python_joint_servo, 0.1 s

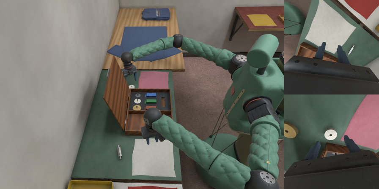R joints 90 44 -85 84 -80 92 -80, 879 -260 71, -11 17 -98, -86 -52 0, 78. L joints 132 61 -123 111 -71 87 -26, 696 378 201, 0 0 -100, 94 34 0, 38. Torso joints 498. Base. Camera 689 1014 1189, 6 -71 -70, -100 -5 -3
right.servo_j([1.563, 0.765, -1.492, 1.468, -1.388, 1.604, -1.400])
right.gripper.move(0.078)
left.servo_j([2.303, 1.062, -2.155, 1.939, -1.239, 1.515, -0.459])
left.gripper.move(0.038)
torso.move(0.498)
base.move(0.000, 0.000, 0.000)

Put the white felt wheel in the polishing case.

right.servo_j([1.549, 0.764, -1.497, 1.470, -1.402, 1.586, -1.392])
